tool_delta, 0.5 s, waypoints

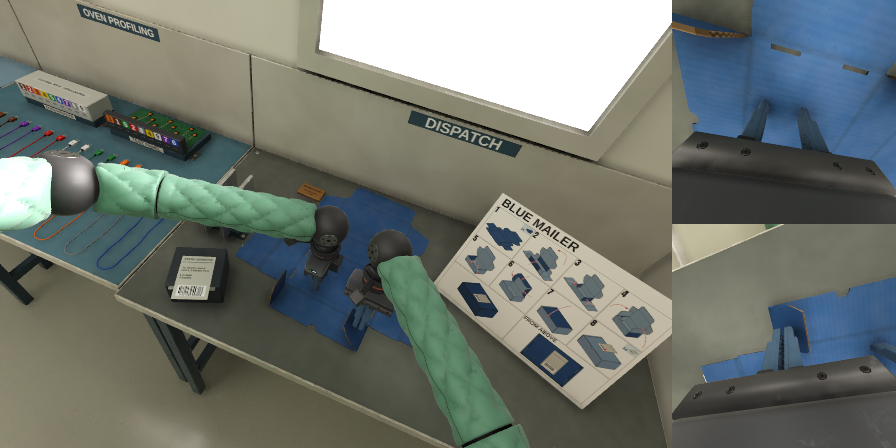R 155 755 379, -13 95 -27, -90 0 43, 4. L 63 793 513, 0 100 0, 43 0 90, 40. Base. Camera 808, 10 74 66, 99 -13 0

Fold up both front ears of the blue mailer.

R491530536500485500504 L501499511500500500501 B500500500
